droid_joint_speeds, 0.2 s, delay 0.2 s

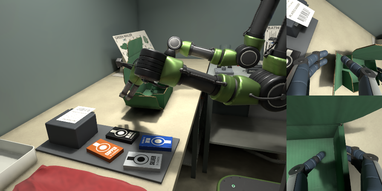R joints -7 8 97 30 -81 85, 602 -127 25, 44 -12 -89, 4 -99 16, 47, tips 0 -33 145, 12 31 147, -12 31 147. L joints 20 5 105 72 -86 79, 600 222 132, 60 -33 -72, 4 -89 45, 33, tips 0 26 146, 12 -25 147, -12 -25 147. Torso joints 605. Base. Camera 294 880 393, 32 -87 -37, -94 -33 -4

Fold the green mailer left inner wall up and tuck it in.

[0.00, 0.00, 0.00, 0.00, 0.00, 0.00, 0.52, 0.000, 0.000, 0.000, 0.000, 0.000, 0.000, 0.000, 0.000, 0.000, 0.01, -0.01, -0.04, 0.01, 0.00, -0.05, 0.74, 0.000, 0.000, 0.000, 0.000, 0.000, 0.000, 0.000, 0.000, 0.000, 0.000, 0.000, 0.000, 0.00]
